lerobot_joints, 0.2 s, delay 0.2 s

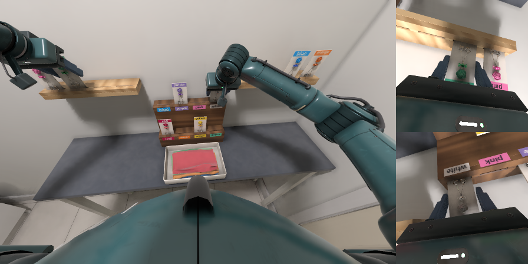R joints 75 25 -67 94 46 -86 55, 598 -78 244, 60 7 -79, -11 99 1, 63. L joints 79 75 -53 107 70 -82 35, 524 409 359, 66 7 -75, -11 99 -1, 55. Torso joints 375. Base. Head 0 48. Camera 108 0 541, 67 0 -74, 0 -100 0
{"right_j1.pos": 75.3, "right_j2.pos": 25.0, "right_j3.pos": -66.8, "right_j4.pos": 94.2, "right_j5.pos": 46.2, "right_j6.pos": -86.0, "right_j7.pos": 54.8, "right_grip.pos": 57, "left_j1.pos": 78.5, "left_j2.pos": 74.5, "left_j3.pos": -53.0, "left_j4.pos": 107.1, "left_j5.pos": 70.1, "left_j6.pos": -81.5, "left_j7.pos": 35.1, "left_grip.pos": 50, "t1.pos": 375.1, "forward.pos": 0.0, "left.pos": 0.0, "turn_left.pos": 0.0, "pan.pos": 0.0, "tilt.pos": 47.9}

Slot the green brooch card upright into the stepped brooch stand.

{"right_j1.pos": 75.3, "right_j2.pos": 25.0, "right_j3.pos": -66.8, "right_j4.pos": 94.2, "right_j5.pos": 46.2, "right_j6.pos": -86.0, "right_j7.pos": 54.8, "right_grip.pos": 57, "left_j1.pos": 79.9, "left_j2.pos": 73.7, "left_j3.pos": -52.2, "left_j4.pos": 106.4, "left_j5.pos": 70.5, "left_j6.pos": -83.5, "left_j7.pos": 34.6, "left_grip.pos": 47, "t1.pos": 375.1, "forward.pos": 0.0, "left.pos": -0.2, "turn_left.pos": 0.0, "pan.pos": 0.0, "tilt.pos": 47.7}
